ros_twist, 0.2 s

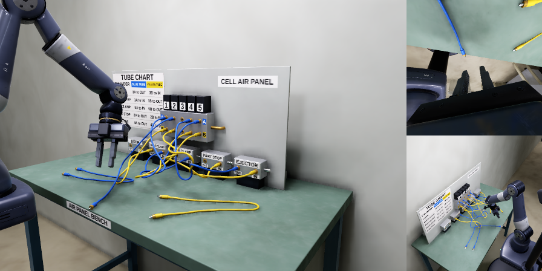R 335 -170 133, -38 -25 -89, 55 -83 0, 28. Base. Camera -160 -943 390, 77 61 -20, 62 -79 -1

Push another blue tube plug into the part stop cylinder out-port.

twist: {linear: {x: -0.118, y: 0.057, z: -0.186}, angular: {x: -0.01, y: 0.00, z: -0.19}}
gripper: {position: 0.028}
cmd_vel: {linear: {x: 0.000, y: 0.000}, angular: {z: 0.00}}
